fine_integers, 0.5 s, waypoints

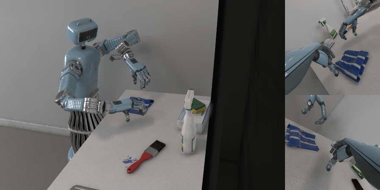R 620 -455 57, 20 17 -96, 69 67 27, 59, tips 16 52 128, 25 127 127, 6 128 127, -11 128 122, -28 131 106. L 570 -220 113, 0 0 -100, -82 58 0, 60, tips 16 -51 128, 25 -128 127, 7 -127 127, -11 -128 123, -27 -131 106. Camera 1051 -1418 758, -32 81 -49, 94 32 -8
62035,-45509,5734,11773,27615,3655,5873,1576,5217,12770,2480,12718,12741,648,12760,12742,-1120,12769,12222,-2770,13060,10624,57018,-22043,11349,14431,-27873,7,6019,1578,-5078,12778,2488,-12770,12715,655,-12724,12717,-1104,-12793,12263,-2717,-13060,10633

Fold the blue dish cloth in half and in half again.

59607,-42036,5362,13333,27779,-440,5883,1570,5068,12735,2514,12739,12727,647,12728,12675,-1117,12786,12223,-2787,13042,10566,57041,-22025,11335,14439,-27876,10,6007,1569,-5099,12778,2490,-12771,12710,653,-12681,12719,-1107,-12776,12263,-2715,-13044,10637
